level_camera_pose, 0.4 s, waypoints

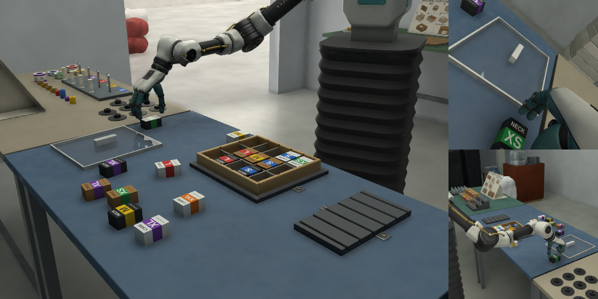R -253 447 1440, 0 100 0, -78 0 -62, 71, tips 15 4 125, 24 89 126, 7 90 126, -10 40 66, -22 39 60. Base. Camera 499, -1 38 93, 100 2 0
R437612610500600500422500438071t500500500i500500500m500500500r500500500l500500500 B500500500

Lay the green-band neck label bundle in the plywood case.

R437616610500600500422500438071i500501500r500500499
